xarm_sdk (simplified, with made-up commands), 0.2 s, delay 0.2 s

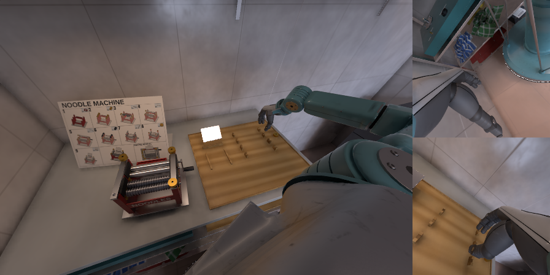R 340 -614 926, 0 1 -100, 81 -58 -1, 39, tips 15 20 124, 23 74 126, 7 74 125. L 25 336 610, -38 27 -89, -88 21 43, 96, tips 15 12 123, 21 -106 124, 4 -106 125. Base. Head -41 45. Camera 133 -54 1356, 54 -47 -70, -66 -75 0
right.set_servo_cartesian([340.4, -613.8, 925.7, -179.7, -0.2, 54.3])
right.set_gripper_position(350)
right.move_thumb(15.3, 19.6, 124.4)
right.move_index(23.5, 74.1, 125.6)
right.move_middle(6.7, 74.2, 125.2)
left.set_servo_cartesian([24.9, 336.4, 609.6, 153.9, 9.0, -107.7])
left.set_gripper_position(850)
left.move_thumb(15.2, 12.0, 123.1)
left.move_index(21.2, -105.7, 124.2)
left.move_middle(4.1, -106.2, 125.3)
base.move(0.0, 0.0, 0.0)
head.move(-41.3, 44.6)

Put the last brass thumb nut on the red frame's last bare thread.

right.set_servo_cartesian([310.2, -699.5, 894.3, -179.8, 0.1, 55.3])
right.set_gripper_position(351)
right.move_thumb(15.5, 19.5, 124.4)
right.move_middle(6.0, 73.9, 125.2)
left.set_servo_cartesian([25.2, 336.4, 609.9, 153.9, 9.0, -107.7])
left.move_thumb(15.1, 12.0, 123.1)
base.move(-0.1, -0.1, 0.0)
head.move(-41.1, 44.5)
